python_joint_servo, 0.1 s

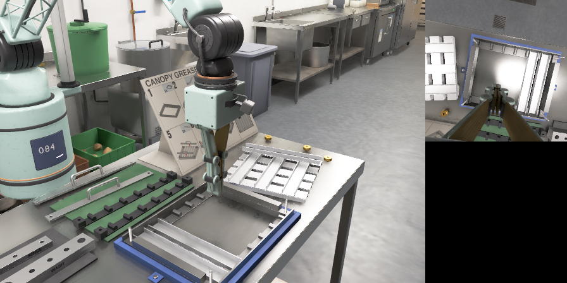R joints 1 45 90 -1 44 -3, 886 -15 963, 0 -1 -100, 6 -100 1, 0. Torso joints 153. Base. Camera 1357 -640 1422, -56 73 -41, 79 61 0
arm.servo_j([0.013, 0.792, 1.576, -0.016, 0.771, -0.058])
arm.gripper.move(0.000)
torso.move(0.153)
base.move(0.000, 0.000, 0.000)

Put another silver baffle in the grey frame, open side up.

arm.servo_j([-0.052, 0.787, 1.585, -0.006, 0.771, -0.025])
arm.gripper.move(0.004)
